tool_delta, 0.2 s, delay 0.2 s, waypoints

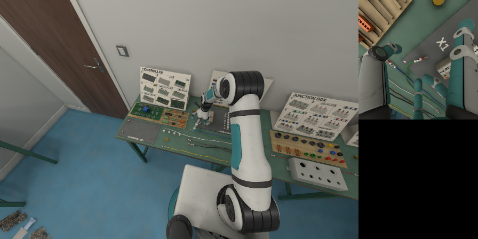R 177 852 550, 0 100 0, 94 0 -34, 51, tips 0 -66 147, 108 -35 133, 10 14 133, -10 14 133, -113 -37 129. Base. Camera 1760, 0 83 55, 100 0 0

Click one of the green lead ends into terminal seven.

R499490510500500525507t500490500i505498496m500501500r500499500l500500499 B500501500
